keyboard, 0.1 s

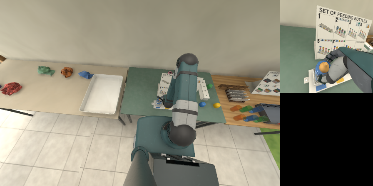R 216 902 395, -38 91 15, 68 17 71, 52, tips 15 14 125, 24 81 126, 6 81 125. Base. Camera 1037, 0 88 47, 100 0 0

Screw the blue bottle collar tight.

> f1 x1 thumb 0 -1 0 index 0 1 0 middle 0 2 0
